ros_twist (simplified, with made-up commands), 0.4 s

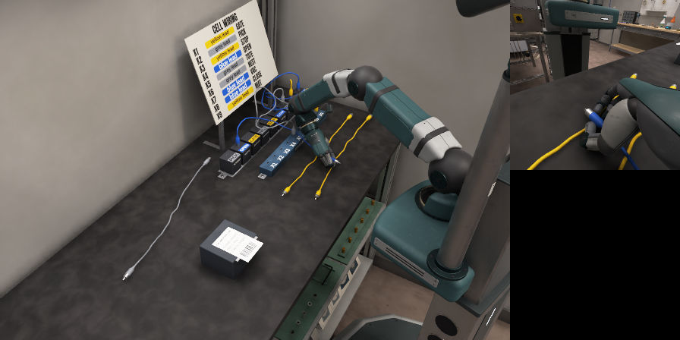R 493 -94 -1, -40 -40 -82, -71 70 0, 9, tips 18 28 107, 18 60 108, 6 44 74. Base. Camera -303 957 1027, 59 -51 -63, -66 -76 0

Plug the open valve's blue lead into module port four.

twist: {linear: {x: 0.000, y: 0.000, z: 0.000}, angular: {x: 0.00, y: 0.00, z: 0.00}}
gripper: {position: 0.000}
thumb: {thumb_x: 0.002, thumb_y: 0.031, thumb_z: -0.016}
index: {index_x: 0.005, index_y: -0.030, index_z: -0.019}
middle: {middle_x: 0.000, middle_y: 0.000, middle_z: -0.007}
cmd_vel: {linear: {x: 0.000, y: 0.000}, angular: {z: 0.000}}
